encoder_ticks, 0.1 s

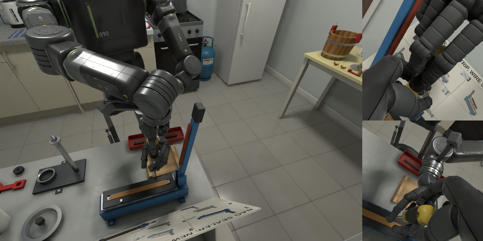R joints 87 1 -95 32 109 -103 -127, 540 -72 253, 18 -13 -97, -93 31 -21, 35, tips 15 21 124, 24 70 125, 7 72 125, -10 40 66, -21 39 59. L joints 43 8 -82 78 137 57 0, 559 -102 194, 65 -75 -17, -76 -65 0, 8, tips 15 -35 125, 24 -58 126, 6 -58 125, -10 -40 66, -22 -39 60. Torso joints 393. Base. Camera 877 -176 659, -63 38 -68, 52 85 -1
3034,2056,971,2418,3290,880,604,35,15,21,124,24,70,125,7,72,125,-10,40,66,-21,39,59,2536,2141,1118,2931,3611,2701,2050,8,15,-35,125,24,-58,126,6,-58,125,-10,-40,66,-22,-39,60,393,0,0,2048

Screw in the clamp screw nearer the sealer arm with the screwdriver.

3034,2055,972,2414,3291,880,608,28,15,25,124,24,66,125,7,68,125,-10,41,66,-21,40,59,2536,2141,1118,2931,3612,2701,2050,8,14,-35,125,23,-58,126,6,-58,126,-10,-40,66,-21,-39,60,393,0,0,2048
